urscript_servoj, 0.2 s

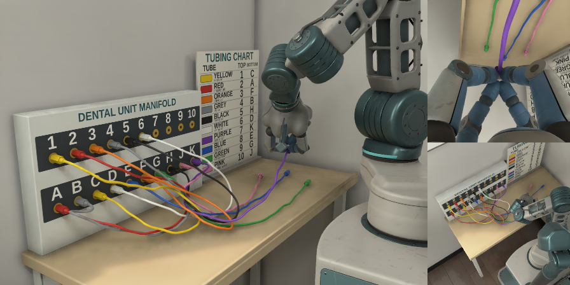R joints 63 -122 0 141 63 52 36, 371 -163 979, 25 -65 -72, 84 -22 50, 5, tips 0 -14 155, 15 0 156, 0 10 153, -8 0 153. Torso joints 559. Camera -70 745 1212, 58 -79 -23, -81 -59 -1
servoj([1.0944, -2.1266, -0.0019, 2.4561, 1.0993, 0.9061, 0.6246])
rq_move(248)
set_thumb([0.000, -0.014, 0.155])
set_index([0.015, 0.000, 0.156])
set_middle([0.000, 0.010, 0.153])
set_ring([-0.008, 0.000, 0.153])
set_torso([0.559])

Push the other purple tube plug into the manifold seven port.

servoj([1.0380, -2.2222, -0.1078, 2.4181, 1.2216, 0.8539, 0.3211])
rq_move(255)
set_thumb([0.000, 0.006, 0.143])
set_index([-0.017, 0.000, 0.134])
set_middle([0.000, -0.014, 0.135])
set_ring([0.016, 0.000, 0.135])
